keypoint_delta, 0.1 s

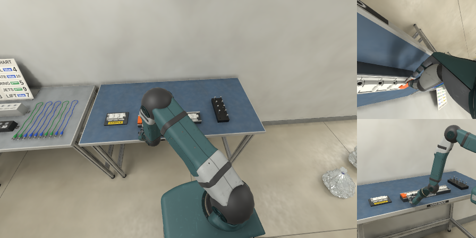R -230 803 551, -23 19 96, -57 77 -29, 7, tips 15 31 125, 15 63 126, 6 43 74. Base. Camera 1713, 0 79 61, 100 0 0

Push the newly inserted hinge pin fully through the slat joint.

R499499507501500500502501500t500500500i499500500m500500500
